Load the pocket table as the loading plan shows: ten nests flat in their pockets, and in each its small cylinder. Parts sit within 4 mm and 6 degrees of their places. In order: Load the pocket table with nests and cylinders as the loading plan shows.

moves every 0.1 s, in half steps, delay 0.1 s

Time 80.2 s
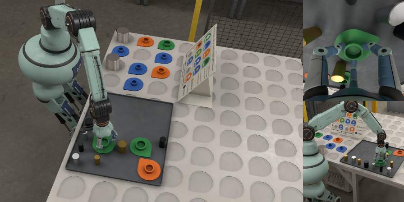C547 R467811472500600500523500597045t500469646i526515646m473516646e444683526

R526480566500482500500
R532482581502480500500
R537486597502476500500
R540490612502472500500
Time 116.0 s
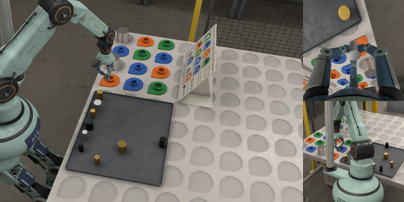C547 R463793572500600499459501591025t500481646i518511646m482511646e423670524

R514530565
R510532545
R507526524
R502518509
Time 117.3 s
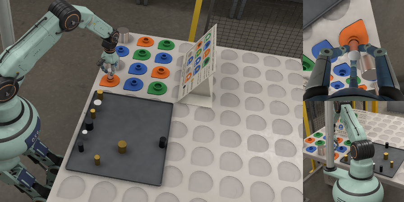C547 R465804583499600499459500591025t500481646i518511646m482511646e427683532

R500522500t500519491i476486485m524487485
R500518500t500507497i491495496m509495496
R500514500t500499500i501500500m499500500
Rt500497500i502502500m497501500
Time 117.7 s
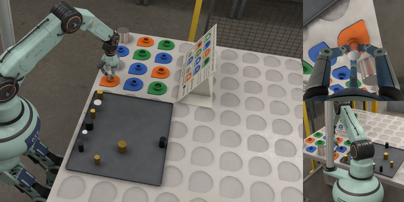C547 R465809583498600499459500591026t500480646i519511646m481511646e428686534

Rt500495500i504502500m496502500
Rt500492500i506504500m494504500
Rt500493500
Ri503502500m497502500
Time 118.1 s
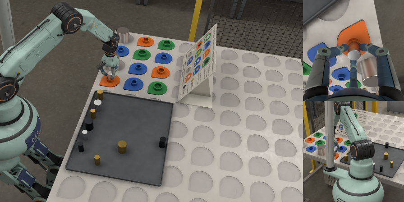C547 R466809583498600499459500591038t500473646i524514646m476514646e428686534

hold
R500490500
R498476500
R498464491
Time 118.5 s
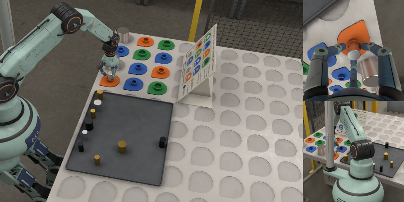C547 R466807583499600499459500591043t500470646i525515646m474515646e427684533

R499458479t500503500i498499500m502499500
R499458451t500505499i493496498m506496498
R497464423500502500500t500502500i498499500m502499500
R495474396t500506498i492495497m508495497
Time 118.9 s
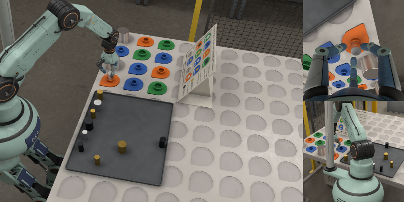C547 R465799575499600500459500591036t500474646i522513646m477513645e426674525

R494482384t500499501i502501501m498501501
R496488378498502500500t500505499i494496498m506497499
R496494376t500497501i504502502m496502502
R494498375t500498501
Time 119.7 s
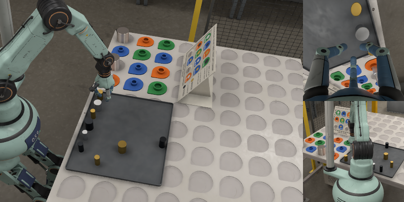C547 R464795522499600501461499592037t500473647i523513647m477513646e426657496

R494500377
R494500375
R496502376498502500500
R497502374
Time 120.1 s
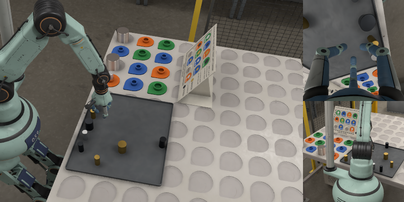C547 R463795495500600501462499592037t500473647i523513647m477513647e426654482

R495502373
R496502376498502500500
R497504382
R497506390
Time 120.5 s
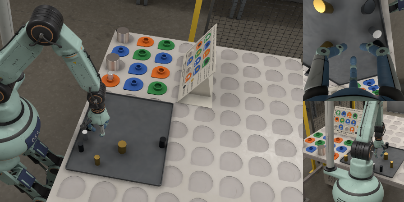C547 R462795468500600501463499593037t500473647i523513647m477513647e425654469

R497508405
R497510423
R499510442
R500510463498502500500
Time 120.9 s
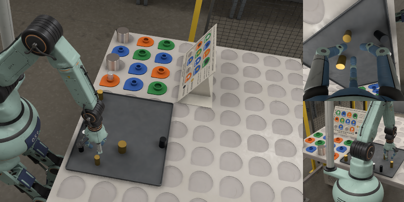C547 R462797449500600501463499593037t500473647i523513647m477513647e426656460

R501510480
R500508492
hold
hold
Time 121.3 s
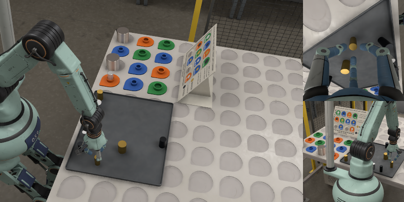C547 R462799445500600500464500593037t500473647i523513647m477513647e427657458

hold
R500512500
R500528498
R500536498
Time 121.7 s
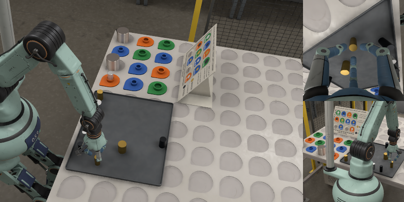C547 R462802445500600500464500593037t500473647i523513647m477513647e429659457

R500536498t500501500i499500500m501500500
R500530500t500506498i493496497m507496497
R500518500t500505500i496498500m504498500
Rt500504500i497498500m504498500
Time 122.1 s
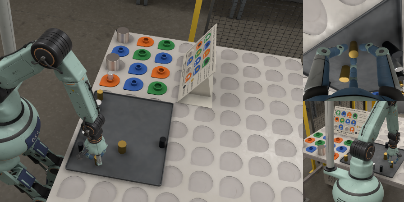C547 R462808445500600500464500593028t500478646i519511645m481511645e433664456

Rt500503501i498499501m502499501
Rt500504500i497498500m503498500
Rt500505500i496498500m504498500
Rt500505500i496498500m504498500
Rt500501500i500499500m501500500
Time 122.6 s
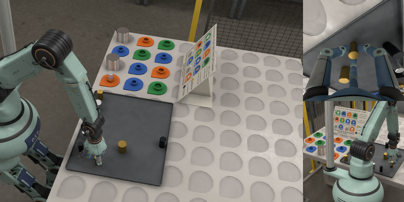C547 R462808445500600500464500593022t500482647i516510647m483510647e433664456

Rt500510495i488493493m513492493
Rt500519489i476486484m524485484
Rt500526484i469483477m531481476
Ri470483478m530482477
R503494507t500522487i474485481m528484480
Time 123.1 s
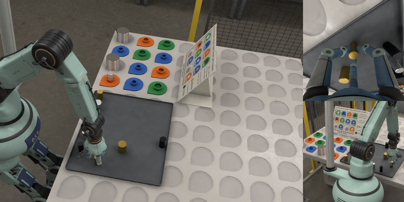C547 R462808445500600500464500593018t500484646i515509645m484509646e434664456

R505490514t500516491i480488487m522487486
R508486528
R512484546
R520484566t500519489i476487484m525486483
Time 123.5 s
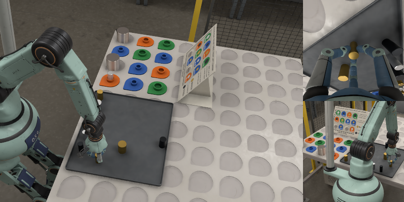C547 R463806450500600500464500593018t500483646i515509645m484509646e433662460

R524486582t500522487i474485481m528484480
R531486598t500524486i471484478m530483477
R534486611502500500500
R534488617
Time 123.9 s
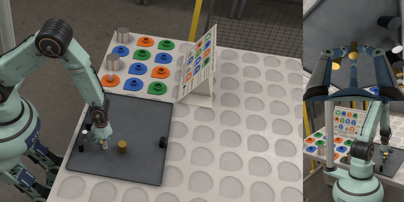C547 R468803468500600499464501593018t500484645i514509645m484509646e433661472

R532492616
R534492617
R535492615
R535492615
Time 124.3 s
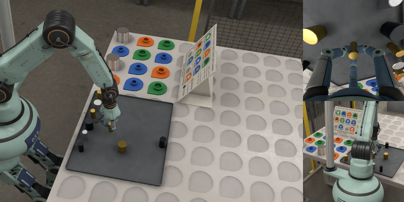C547 R475802494500600499464500593018t500484645i514509645m484509646e435663486

R535492615
R533492612
R535490615
R535492615
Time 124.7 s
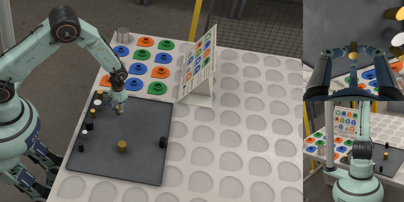C547 R483800519500600500464500593018t500484645i514509645m484509646e436668499

R534492617
R534492617
R535492613
R535494613
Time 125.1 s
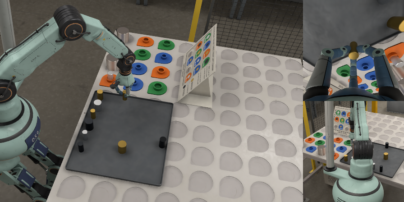C547 R490799544500600500464500593018t500484645i514509645m484509646e438677512

R532496610
R527498597
R526500584
R521504569m531484477
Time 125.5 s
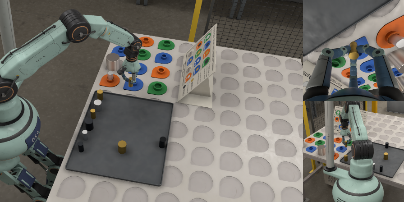C547 R496798567500600500464500593018t500484645i514509645m484509646e439690523

R515508551
R509508531
R506506518
R502504509
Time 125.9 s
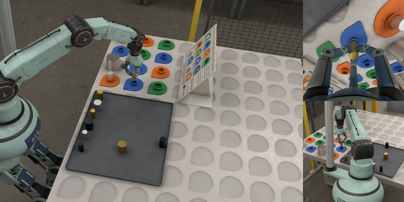C547 R499800577500600500464500593018t500484645i514509645m484509646e439698528

hold
hold
R500498498
R500500498
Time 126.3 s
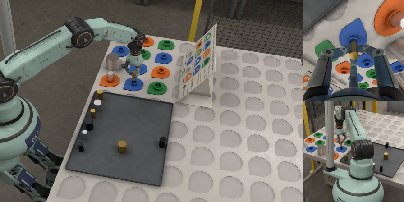C547 R499800578500600500464500593018t500484645i514509645m484509646e439699528

R500510498
R500520498498502501500
R502520499
R500518500
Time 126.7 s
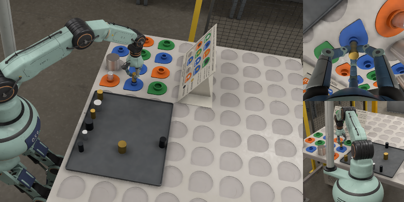C547 R499804577499600499465501593018t500484645i514509645m484509646e440702528

R500518500
R500524500t500518491i477487485m525487484
R500520500t500506497i492495496m509495496
R500512500t500499500i501500500m499500500
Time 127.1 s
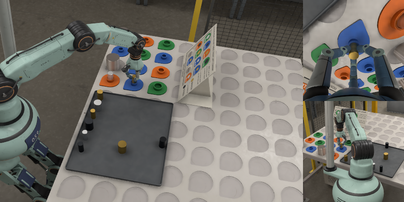C547 R499809577499600499465501593018t500483646i515509646m484509646e441705529

R500504500t500497500i502502500m497502500
Rt500496500i504503500m496502500
Rt500493500i506504500m494503500
Rm496503500
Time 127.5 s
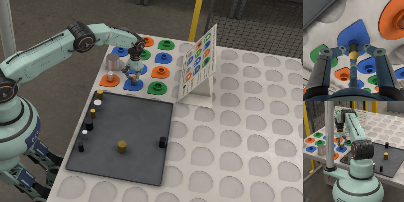C547 R499809577499600499465501593028t500479646i519511646m480511646e441705529

Rm498502500
R500498500
R500488498i500500501
R502478490t500495501i504502501m496502501
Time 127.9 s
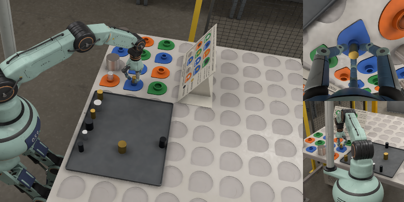C547 R499808577499600499465501593035t500475646i523513646m478513646e441704529

R511464470
R519458443t500496500m496502500
R531462413
R536474391
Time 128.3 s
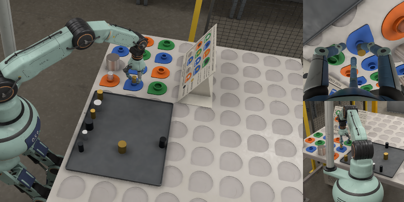C547 R504800565500600499465500594044t500470646i526515647m474515647e442695521

R540484380
R543490377500500500500
R543494377
R543496379
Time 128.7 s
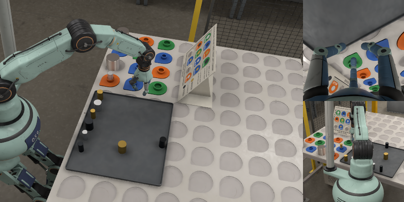C547 R513798539500600500465500593044t500470646i526515647m474515646e447689507

R541496378500502500500
R541494378
R541496376
R543496377
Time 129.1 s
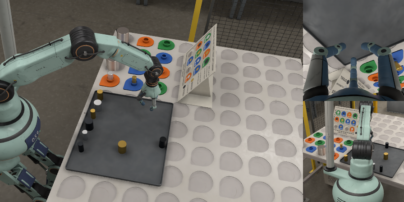C547 R522797513500600501465499594044t500470646i526515647m474516646e451689493

R543498379
R540498382
R536502391
R532504405498502500500
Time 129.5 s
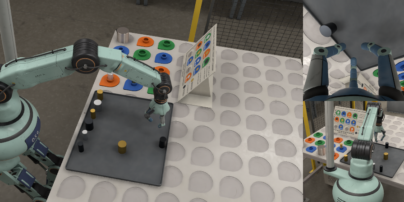C547 R532797487499600501465499594044t500470646i526515647m474515646e455694481

R526506424
R520508441
R513510462
R509510479
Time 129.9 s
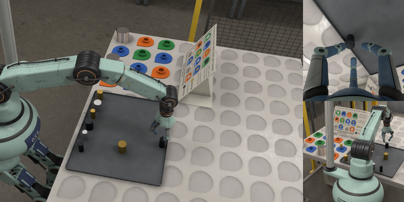C547 R536798474499600500466500594044t500470646i526515647m474515646e457701474

R504508493
hold
hold
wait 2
R500514500
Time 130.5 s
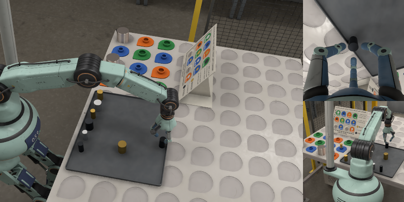C547 R537799473500600500466500594044t500470646i526515647m474515646e457702474

R500528498
R500536498
R502536500t500503500i497498499m503498500
R502528500t500505499i492495497m507496498
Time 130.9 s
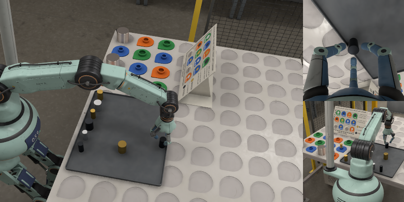C547 R537805473499600500466500594044t500470646i526515647m474515646e458706474

R500520500t500503500i497498500m502498500
Rt500506498i492495497m508495497
Rt500499501i502501501m499501501
Rt500503501i498499501m502499501
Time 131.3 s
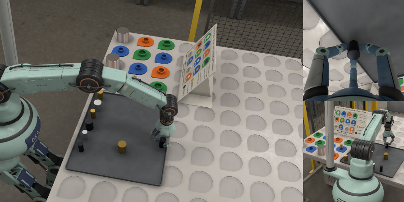C547 R537809473500600500466500594031t500476645i520511645m480512645e459708474

R500500500i503502502m497502502
Rt500504501
Rt500505500i502501500m498501500
Rt500506500
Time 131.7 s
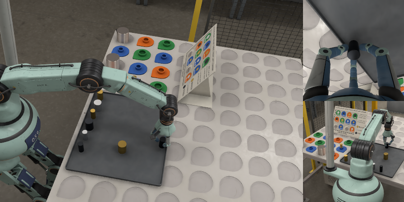C547 R537809473500600500466500594033t500478647i522513647m477513647e459708474

Rt500504498i494497498m505497498
Rt500511494i484491493m516491493
Rt500518489i474485485m526485485
R500498500t500523486i469482479m531482480
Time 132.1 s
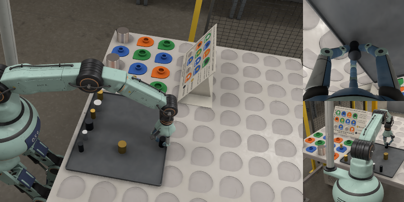C547 R537809473500600500466500594026t500482645i519511646m480511645e459708474

R500490500i470483480
R498482500
R490470500
R479460501
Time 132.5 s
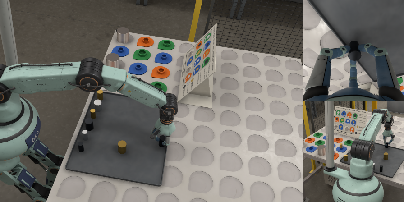C547 R536806473500600500466500594025t500483645i519511645m480511645e458704474

R461458501t500521488
R444466501
R442478501
R452492501
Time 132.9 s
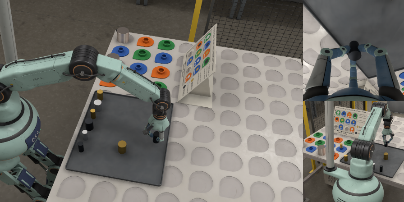C547 R526799473500600500466500594024t500483645i519511645m480510645e453689474

R473504502
R489510502
R496508501
hold
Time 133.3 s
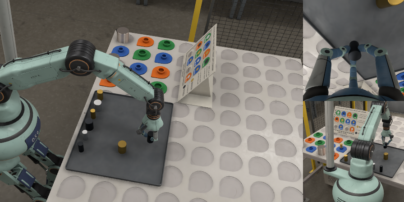C547 R522801473500600500466500594024t500483645i519511645m480510645e452687474

hold
hold
B499501500
B498505500
B495509500
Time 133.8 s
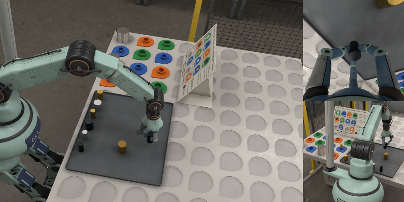C547 R522801474500600500466500594024t500483645i519511645m480510645e451687474

B493514500
B490519500
Ri471482480m530484480 B488523500
B487526500
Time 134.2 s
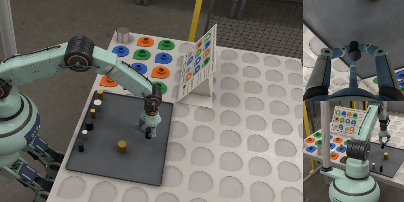C547 R519801482500600500466500594024t500483645i519511645m480510645e448687483

B485529500
B483533500
R500496502500500498500 B482535501
B482536501
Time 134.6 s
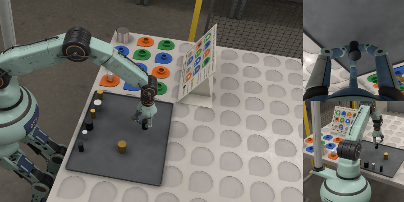C547 R514801497500600500466500594024t500483645i519510645m480511645e444686497

B481537500
B481537500
B481537500
B481536500
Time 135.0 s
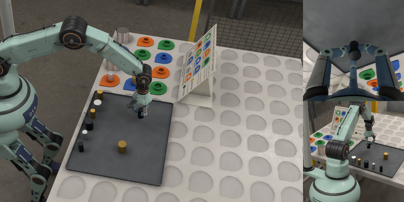C547 R508800514500600500466500594024t500483645i519510645m480511645e438686515

B482535500
B484532500
B485530500
B486526501
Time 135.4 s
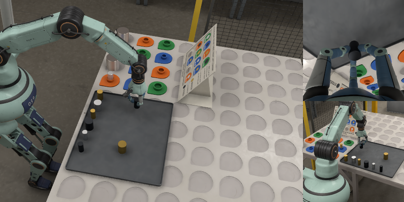C547 R503800530500600500466500594024t500483645i519510645m480511645e433686530

Rt500520489i471482479 B488522501
B491518500
B493514500
B495510500
